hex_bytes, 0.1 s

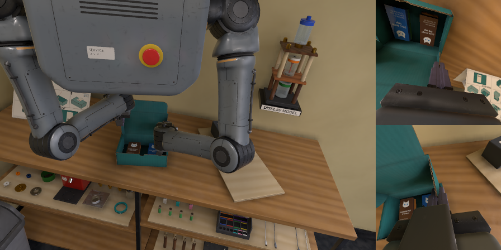R -27 690 920, 1 61 79, 100 1 -1, 6. L -234 652 915, -3 92 38, -100 0 -6, 2. Base. Camera 836, 6 57 82, 99 -10 0

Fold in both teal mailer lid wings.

7848057F680494280EFFF8938068218026BD7FCFFF800800800
